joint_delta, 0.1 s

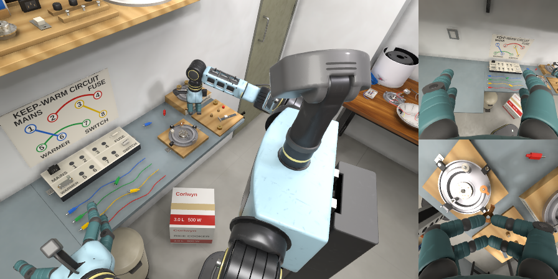R joints 19 51 -9 87 53 -99 64, 462 -453 116, 2 0 -100, 49 -87 1, 6, tips 19 -11 109, 19 11 109, -19 6 108, -19 -7 108. L joints -2 55 58 141 -86 89 -73, 384 315 487, 81 -37 -46, -35 -93 12, 112, tips 19 66 131, 19 -66 131, -19 -66 131, -19 66 131. Torso joints 874. Base. Camera 124 412 976, 18 -64 -75, -93 -36 8

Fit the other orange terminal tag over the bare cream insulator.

R560486429469507516296494t500503498i500495497m500498499r500502499 B500500500
